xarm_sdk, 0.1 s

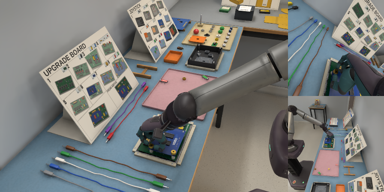R 521 253 28, -1 0 -100, 97 -25 -1, 11, tips 18 29 106, 18 65 108, 6 44 70, -10 40 61, -22 40 55. Base. Camera 275 859 693, 33 -75 -57, -92 -39 -3
arm.set_servo_cartesian([520.7, 252.6, 28.2, -179.3, 0.4, 75.6])
arm.set_gripper_position(95)
arm.move_thumb(17.6, 29.0, 105.9)
arm.move_index(17.7, 65.1, 107.5)
arm.move_middle(6.0, 44.2, 69.9)
arm.move_ring(-10.1, 40.4, 61.0)
arm.move_little(-22.0, 40.0, 55.3)
base.move(0.0, 0.0, 0.0)

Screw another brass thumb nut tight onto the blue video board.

arm.set_servo_cartesian([521.4, 254.3, 29.4, -179.7, 0.3, 101.6])
arm.set_gripper_position(89)
arm.move_thumb(17.5, 29.2, 106.0)
arm.move_index(18.0, 65.4, 107.5)
arm.move_middle(6.6, 43.9, 73.1)
arm.move_ring(-10.2, 40.1, 64.6)
arm.move_little(-21.5, 39.9, 56.8)
